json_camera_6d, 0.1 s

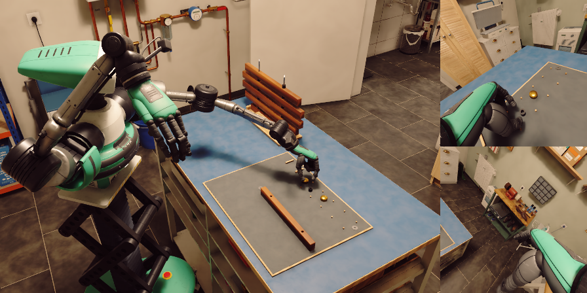R -113 -11 884, 4 81 59, 70 39 -60, 96, tips 15 -12 123, 21 106 124, 4 106 125, -13 107 122, -28 104 102. L 341 120 1576, 7 97 24, -100 8 -2, 13, tips 15 -27 124, 15 -67 126, 6 -44 74, -10 -41 66, -22 -39 60. Base. Camera 1096, -5 -81 -58
{"right": {"position": [-0.113, -0.011, 0.884], "rotation": [0.712, -0.438, 0.549, 0.701, 0.393, -0.595], "gripper": 0.096, "thumb": [0.015, -0.012, 0.123], "index": [0.021, 0.106, 0.124], "middle": [0.004, 0.106, 0.125], "ring": [-0.013, 0.107, 0.122], "little": [-0.028, 0.104, 0.102]}, "left": {"position": [0.341, 0.120, 1.576], "rotation": [0.041, 0.241, -0.970, -0.997, 0.078, -0.022], "gripper": 0.013, "thumb": [0.015, -0.027, 0.124], "index": [0.015, -0.067, 0.126], "middle": [0.006, -0.044, 0.074], "ring": [-0.010, -0.041, 0.066], "little": [-0.022, -0.039, 0.060]}, "base": [0.000, 0.000, 0.000]}

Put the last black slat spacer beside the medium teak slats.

{"right": {"position": [-0.113, -0.011, 0.884], "rotation": [0.712, -0.438, 0.549, 0.701, 0.393, -0.595], "gripper": 0.096, "thumb": [0.015, -0.012, 0.123], "index": [0.021, 0.106, 0.124], "middle": [0.004, 0.106, 0.125], "ring": [-0.013, 0.107, 0.122], "little": [-0.028, 0.104, 0.102]}, "left": {"position": [0.344, 0.125, 1.576], "rotation": [0.041, 0.241, -0.970, -0.997, 0.079, -0.023], "gripper": 0.014, "thumb": [0.015, -0.026, 0.124], "index": [0.015, -0.067, 0.126], "middle": [0.006, -0.044, 0.074], "ring": [-0.010, -0.041, 0.066], "little": [-0.021, -0.040, 0.059]}, "base": [0.000, 0.000, 0.000]}
